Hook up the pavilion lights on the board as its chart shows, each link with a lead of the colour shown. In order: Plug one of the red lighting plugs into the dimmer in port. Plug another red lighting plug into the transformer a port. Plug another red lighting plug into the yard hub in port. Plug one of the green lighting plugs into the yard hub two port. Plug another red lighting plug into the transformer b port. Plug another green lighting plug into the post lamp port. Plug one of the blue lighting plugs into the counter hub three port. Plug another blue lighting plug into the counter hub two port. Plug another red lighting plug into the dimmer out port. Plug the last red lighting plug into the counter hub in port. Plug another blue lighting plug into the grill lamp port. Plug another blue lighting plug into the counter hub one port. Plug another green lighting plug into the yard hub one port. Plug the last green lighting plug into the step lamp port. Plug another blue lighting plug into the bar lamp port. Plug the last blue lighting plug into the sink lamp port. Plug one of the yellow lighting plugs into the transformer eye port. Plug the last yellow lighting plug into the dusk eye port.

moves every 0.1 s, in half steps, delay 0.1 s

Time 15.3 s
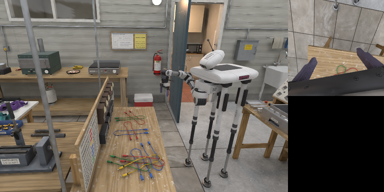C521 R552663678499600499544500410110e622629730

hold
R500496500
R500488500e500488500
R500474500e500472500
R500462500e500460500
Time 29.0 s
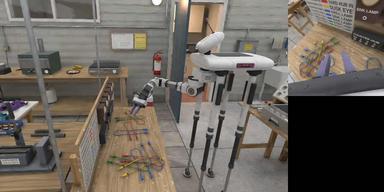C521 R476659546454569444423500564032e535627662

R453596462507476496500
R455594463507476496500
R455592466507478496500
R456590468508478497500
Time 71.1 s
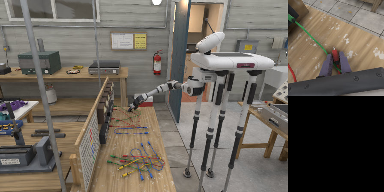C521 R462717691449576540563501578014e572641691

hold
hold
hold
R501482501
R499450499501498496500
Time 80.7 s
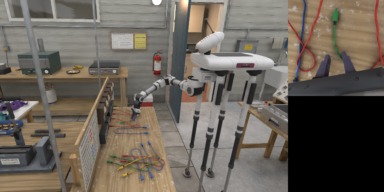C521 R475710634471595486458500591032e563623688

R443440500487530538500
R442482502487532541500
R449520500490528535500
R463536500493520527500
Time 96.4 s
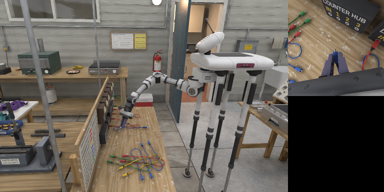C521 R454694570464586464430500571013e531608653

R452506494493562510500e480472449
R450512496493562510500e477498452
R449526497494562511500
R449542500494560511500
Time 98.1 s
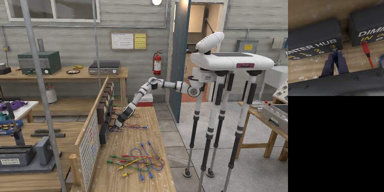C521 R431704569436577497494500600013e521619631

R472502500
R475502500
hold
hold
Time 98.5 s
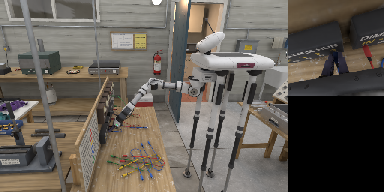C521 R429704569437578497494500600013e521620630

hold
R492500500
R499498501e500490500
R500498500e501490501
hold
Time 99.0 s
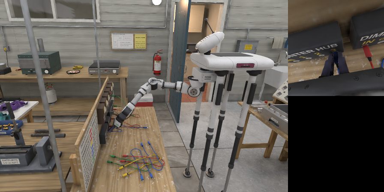C521 R429704569436577496494500600013e521618630

R500498500
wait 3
R494498500
R489500500
R483502500
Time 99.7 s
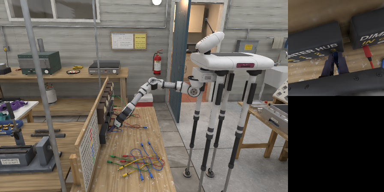C521 R429704569436577497494500600013e521619630

R477502500
hold
hold
R492500500
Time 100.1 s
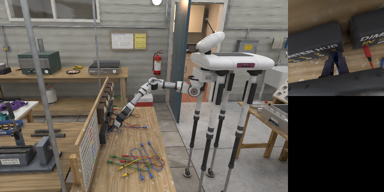C521 R429704569437578497494500600013e521619629

R500498500
R503498500
R503498500
hold
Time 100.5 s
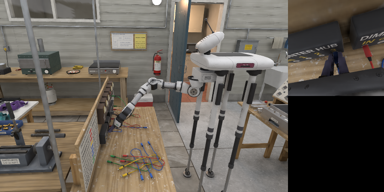C521 R429704569436577497494500600013e521619631

hold
R500500500500500500519
R499500499
hold
R501496499
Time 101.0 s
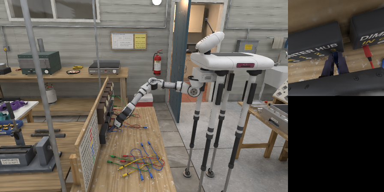C521 R429704569436577497494500600013e521619630

R517478500500502500500
R538456499500506500500
R566448487500518500500
R589456473499532499500e504454490
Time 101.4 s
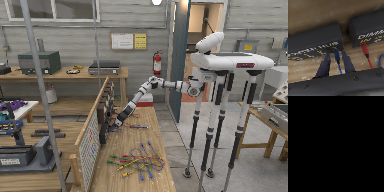C521 R434698569436576498497500600032e522613633

R603476464500540497500e497468469
R609492462501542499500e493482456
R612502462501544499500e490494448
R613504463501544499500e489502441
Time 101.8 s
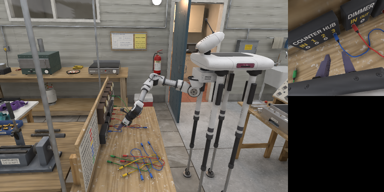C521 R455693562437576515524501597032e521608626

R613510463500544497500e489510435
R613518463500544497500
R614524462501544496500
R614526462503544497500
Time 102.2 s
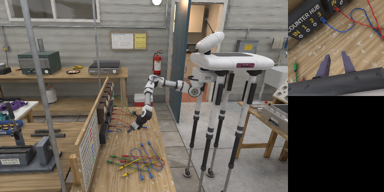C521 R478695554445577533552501585032e520611613

R614528462501544499500
R613530463501542499500
R610530463501542499500
R607528463501540499500e510520422
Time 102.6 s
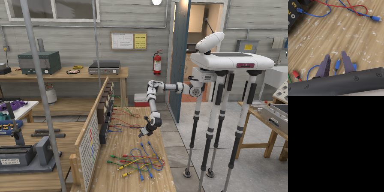C521 R501700546457577548575500566032e519621598

R590524469500534497500e513500428
R566516476501526499500e513486445
R535510487e508490466
Re504492484
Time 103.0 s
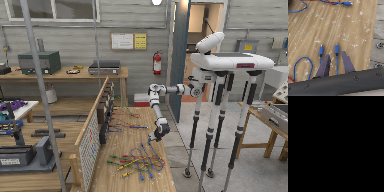C521 R518705540469576557588500548032e522620586

R501502501499502499500
hold
R500500500
R499502501
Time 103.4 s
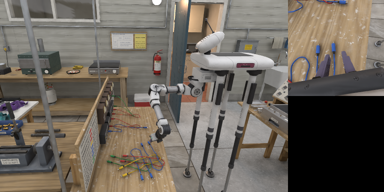C521 R518705540470577557588500547032e522619586

R489510511500504500500
R480522525500510500500
R472534537500514500500
R469540540500516500500
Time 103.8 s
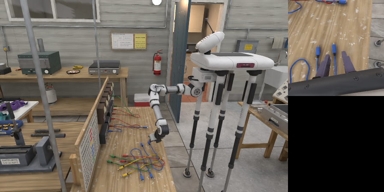C521 R515708544472577558590500543032e521621589

R476540530500512500500
R489536517
R496528507
R499518501
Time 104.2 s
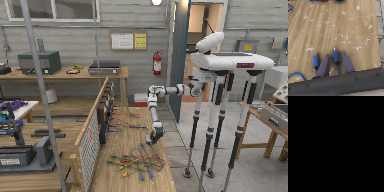C521 R511716549476577560593500537032e521626591

R500508500
hold
R500506500500500500468
hold
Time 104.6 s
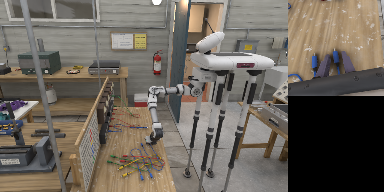C521 R511717549476576560593500537032e521626591

hold
hold
hold
hold
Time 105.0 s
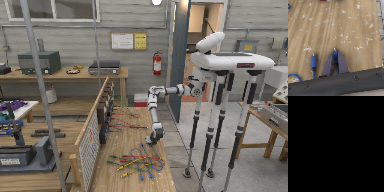C521 R512717549477576560593499537013e521626591

hold
hold
hold
hold
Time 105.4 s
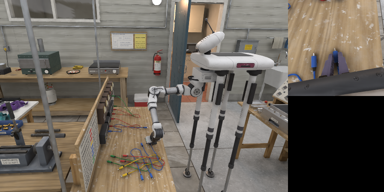C521 R512717549477576560593499537013e521626591

R497476497499498501500
R497444494500494503500
R496412482506478506500
R493396467511464508500
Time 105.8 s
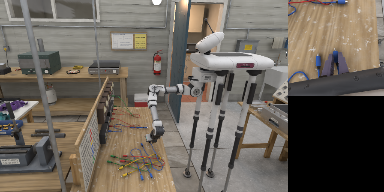C521 R511707548471575559590501543013e521619591

R490388456516454513500
R487388453514452514500
R489390452514450514500
R490390451514450514500
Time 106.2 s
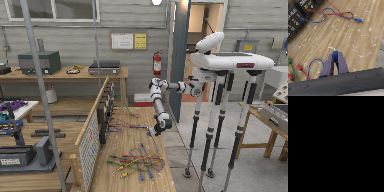C521 R509684538446566552571502571013e525603585

R489390449513450516500
R487390448510450516500
R487390445509450514500
R487392442507450516500e514456525
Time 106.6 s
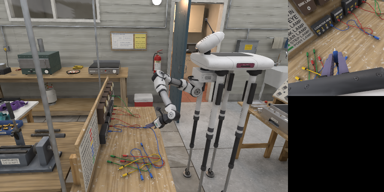C521 R506661527424556533541502591013e531587585

R487392442504450516500e496488541
R487392442503450517500e485506550
R486390443501452516500e485506550
R487388448500454517500e489506548
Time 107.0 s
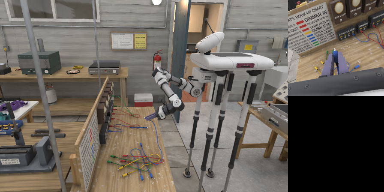C521 R504638515412547506507501600013e529585593

R487386453500458517500e487514547
R487384462499464518500e492508542
R486382469497470517500e494504537
R487380476496476518500e497498531
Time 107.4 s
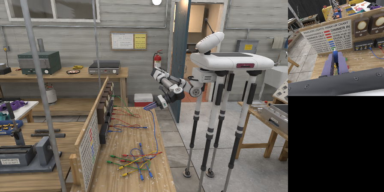C521 R501615507409537482481501598013e527587602

R486382483496480518500e497504525
R483382492496484518500e499502524
R479382499494486517500e501496527
R475382509494490514500e497502523
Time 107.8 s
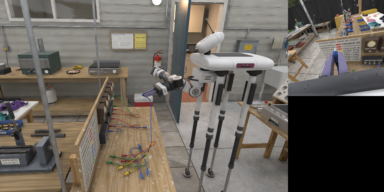C521 R498590504408525470469500595013e527586607

R472386520494494514500e500500525
R466392528496496513500
R463394534496498513500e504494527
R466402537496498510500e497506517
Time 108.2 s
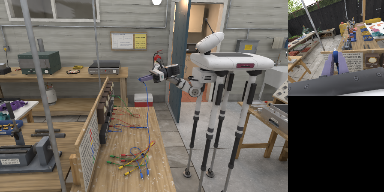C521 R491567509407516466466500594013e528585613

R470424530497500508500e499504513
R477446523
R490470513
R499488504499500501500
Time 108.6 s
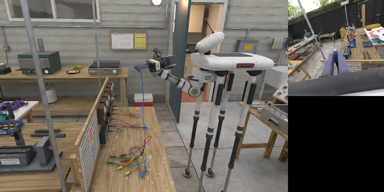C521 R487555514407513466466500594013e528585615

hold
hold
hold
R500500500
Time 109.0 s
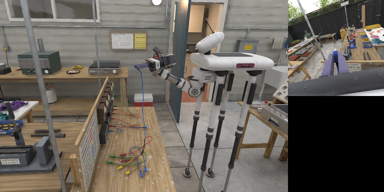C521 R487555514407512466466500594013e528585615

hold
hold
hold
hold
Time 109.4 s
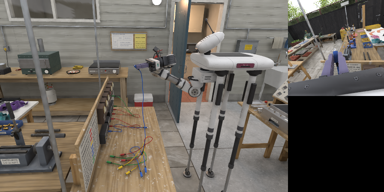C521 R487555514407512466466500594013e528585615

hold
R499478504499500501500
R496452510499500504500
R497430514499500504500e507484496
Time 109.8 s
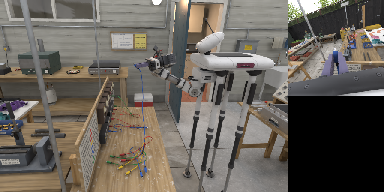C521 R486551515407511466466500594013e528584615

R497422517497500506500e501496484
R496434513497500506500e500498483
R496452510e503494492
R499472504500500503500
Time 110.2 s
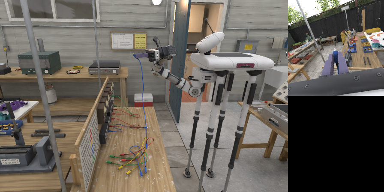C521 R485538518406508465465500594013e529582612

R500490503
hold
hold
hold
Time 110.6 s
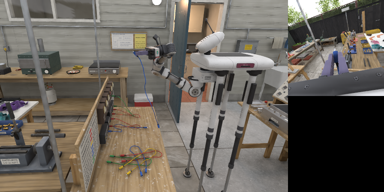C521 R485537518406507465465500594013e529582612

hold
hold
hold
hold
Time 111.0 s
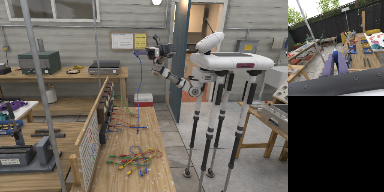C521 R485537518406507465465500594013e529582612

hold
hold
hold
hold
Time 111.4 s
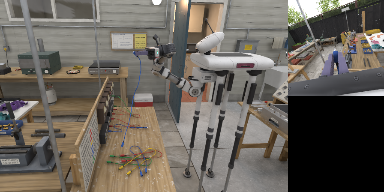C521 R485537518406507465465500594013e529582612

hold
hold
hold
hold
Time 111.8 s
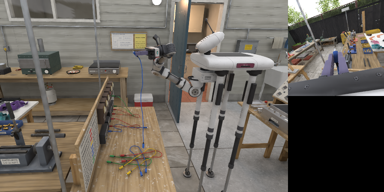C521 R485537518406507465465500594013e529582612

hold
hold
hold
hold
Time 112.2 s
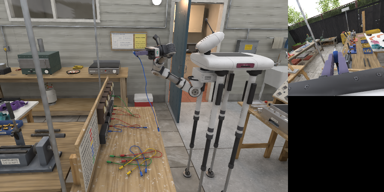C521 R485537518406507465465500594013e529582612

hold
hold
hold
hold
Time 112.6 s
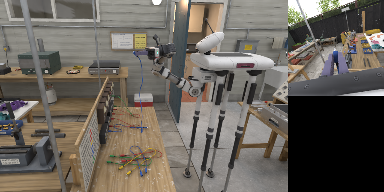C521 R485537518406507465465500594013e529582612

hold
hold
hold
hold
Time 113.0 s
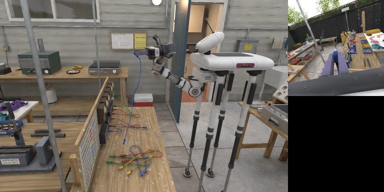C521 R485537518406507465465500594013e529582612

hold
hold
hold
hold
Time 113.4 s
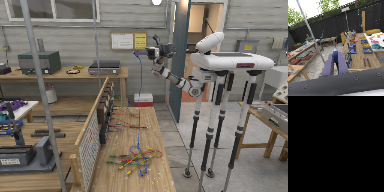C521 R485537518406507465465500594013e529582612

hold
hold
hold
hold
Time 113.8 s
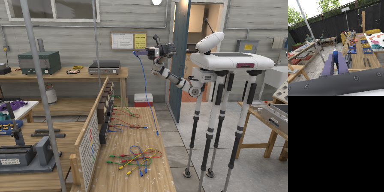C521 R485537518406507465465500594013e529582612

hold
hold
hold
hold
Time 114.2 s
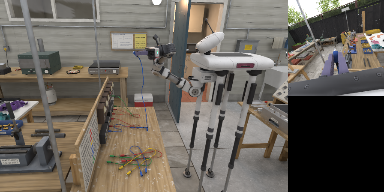C521 R485537518406507465465500594013e529582612

hold
hold
hold
hold
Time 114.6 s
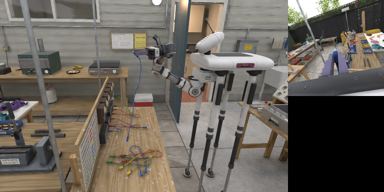C521 R485537518406507465465500594013e529582612

hold
hold
hold
hold
